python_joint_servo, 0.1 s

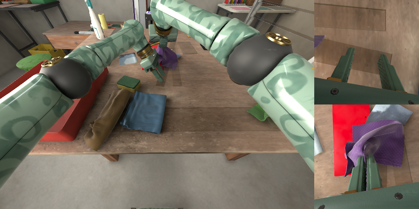R joints 119 -4 -82 37 88 -85 65, 820 -21 123, 61 1 -79, 5 -100 3, 4. L joints 110 -1 -80 28 142 -100 -42, 711 -21 28, -11 -53 -84, -98 19 0, 41. Torso joints 105. Base. Head 0 50. Camera 264 0 346, 64 0 -77, 0 -100 0
right.servo_j([2.079, -0.072, -1.431, 0.651, 1.532, -1.483, 1.135])
right.gripper.move(0.004)
left.servo_j([1.927, -0.025, -1.397, 0.491, 2.484, -1.740, -0.739])
left.gripper.move(0.041)
torso.move(0.105)
base.move(0.000, 0.000, 0.000)
head.move(0.002, 0.873)

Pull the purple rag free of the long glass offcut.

right.gripper.move(0.006)
left.servo_j([1.925, -0.022, -1.398, 0.497, 2.482, -1.735, -0.738])
